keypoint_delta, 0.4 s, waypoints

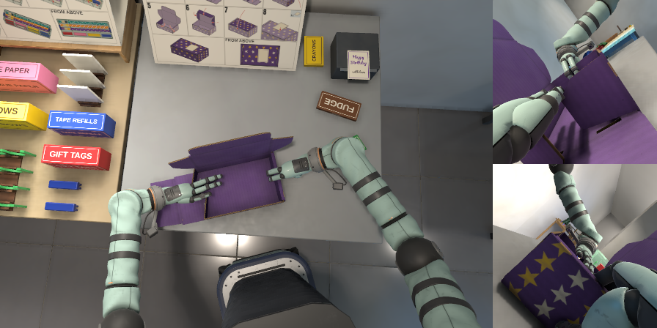R 80 944 144, -46 88 -9, -87 -47 -18, 10, tips 13 30 103, 17 54 104, 3 51 103. L -131 969 96, 47 88 2, -79 43 -44, 22, tips 38 -89 62, 23 -120 81, 3 -127 88. Base. Camera 1745, 0 98 19, 100 0 0

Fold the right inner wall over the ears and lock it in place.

R503515501486492494503500497t500500500i500499500m500500500 L500503501497502496504499500t502501502i500500500m500497497 B500500500
